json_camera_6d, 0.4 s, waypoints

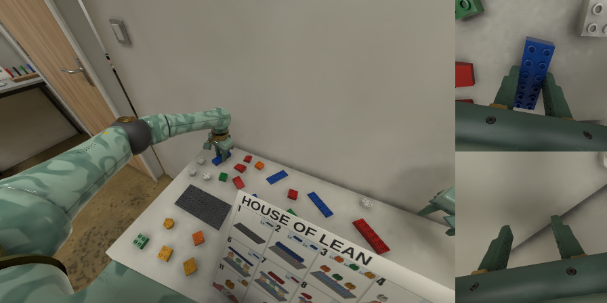R 601 201 435, 22 59 77, -50 -61 61, 52. L -30 23 706, 0 70 72, -69 -52 50, 31. Base. Camera 1301, 0 -70 -71
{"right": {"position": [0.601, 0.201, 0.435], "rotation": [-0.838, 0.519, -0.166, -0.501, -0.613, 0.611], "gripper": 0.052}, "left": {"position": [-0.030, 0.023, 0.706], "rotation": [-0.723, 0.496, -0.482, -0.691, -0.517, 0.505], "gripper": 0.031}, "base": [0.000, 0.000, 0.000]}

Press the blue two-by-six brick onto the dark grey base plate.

{"right": {"position": [0.601, 0.201, 0.435], "rotation": [-0.838, 0.519, -0.166, -0.501, -0.613, 0.611], "gripper": 0.052}, "left": {"position": [-0.033, 0.016, 0.688], "rotation": [-0.747, 0.477, -0.464, -0.665, -0.534, 0.522], "gripper": 0.000}, "base": [0.000, 0.000, 0.000]}
